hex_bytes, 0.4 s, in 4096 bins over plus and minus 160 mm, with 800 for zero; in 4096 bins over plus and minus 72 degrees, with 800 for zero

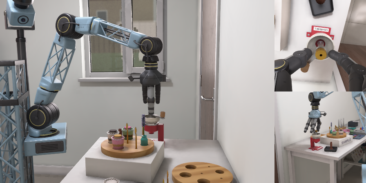R 60 245 1223, 0 100 1, 6 -1 100, 37, tips 0 -31 176, 30 122 159, 0 29 178, -30 121 161. Camera 417, 0 14 99, 100 1 0

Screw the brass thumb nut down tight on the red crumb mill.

7FE7FA8068047F9416C8F8008327FF8007F280D8007DB7FF80081F7DC
